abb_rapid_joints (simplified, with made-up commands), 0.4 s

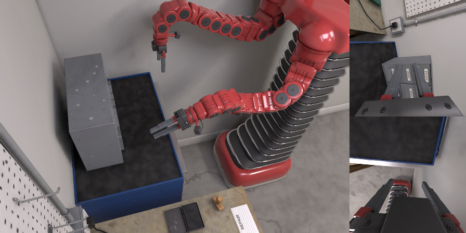R joints -18 37 8 2 -7 -40 0, 705 -112 182, 0 0 -100, 0 -100 0, 80. L joints 44 18 -28 20 -19 -23 -113, 837 325 243, 95 8 -31, 32 -5 95, 30. Torso joints 708. Camera 955 937 1158, -18 -58 -79, -96 27 3
T_ROB_R: MoveAbsJ [-18.0,37.2,7.8,2.2,-6.6,-39.8,0.2], v10, fine, tool0;
T_ROB_R: g_MoveTo 80.0;
T_ROB_L: MoveAbsJ [44.4,18.2,-28.1,19.7,-19.1,-23.1,-112.7], v10, fine, tool0;
T_ROB_L: g_MoveTo 29.5;
Set_torso [707.6];

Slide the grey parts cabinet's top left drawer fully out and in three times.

T_ROB_R: MoveAbsJ [-17.9,37.2,7.8,2.1,-6.6,-39.8,0.2], v10, fine, tool0;
T_ROB_L: MoveAbsJ [29.7,19.5,-22.2,15.0,-31.7,-12.4,-86.2], v300, fine, tool0;
